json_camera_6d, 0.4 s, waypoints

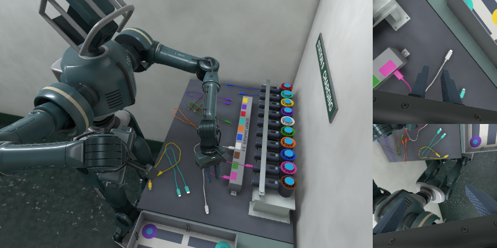R -152 87 694, -3 17 99, -20 96 -17, 110. L 103 206 1053, 14 89 44, -92 27 -27, 24. Base. Camera 1012, -1 -72 -69
{"right": {"position": [-0.152, 0.087, 0.694], "rotation": [0.979, 0.201, -0.006, -0.199, 0.965, -0.172], "gripper": 0.110}, "left": {"position": [0.103, 0.206, 1.053], "rotation": [0.363, 0.367, -0.856, -0.922, 0.275, -0.273], "gripper": 0.024}, "base": [0.000, 0.000, 0.000]}

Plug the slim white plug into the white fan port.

{"right": {"position": [-0.152, 0.086, 0.694], "rotation": [0.979, 0.202, -0.006, -0.200, 0.965, -0.171], "gripper": 0.110}, "left": {"position": [0.084, 0.293, 1.068], "rotation": [0.093, 0.385, -0.918, -0.995, 0.076, -0.069], "gripper": 0.024}, "base": [0.000, 0.000, 0.000]}
